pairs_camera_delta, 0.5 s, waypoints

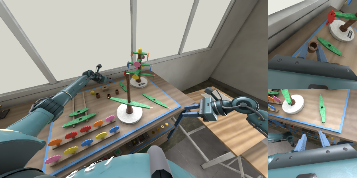R 285 122 486, -59 30 75, 54 -54 65, 42. L -210 -80 786, 45 6 89, 83 35 -44, 29. Base. Camera 525, 0 -77 -64

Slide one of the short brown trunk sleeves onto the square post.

R: position x=+0 y=+0 z=+0 | L: position x=+86 y=-36 z=-183 rotation rx=+0.4 ry=+25.4 rz=+20.7 grip=-27 | base forward=+0 left=+0 turn_left=+0.0
